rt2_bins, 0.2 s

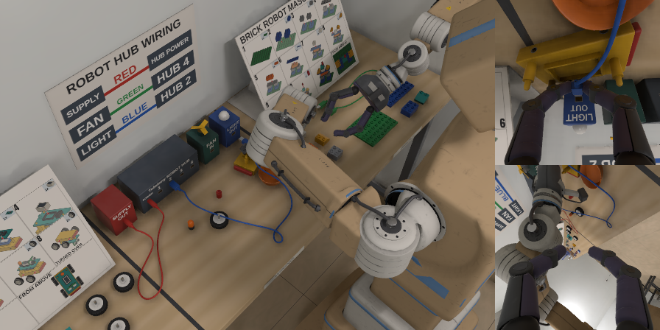R 350 5 226, 26 79 -55, -77 -17 -61, 30, tips 0 -24 146, 0 23 146. L 558 83 43, 60 4 -80, -6 100 0, 8, tips 0 12 145, 0 -13 146. Base. Camera -134 737 1152, 45 -42 -78, -69 -73 -1

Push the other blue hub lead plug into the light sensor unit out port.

0 128 128 128 128 128 128 195 128 128 128 128 128 128 134 129 129 127 129 125 255 128 128 128 128 128 128 128 128 128
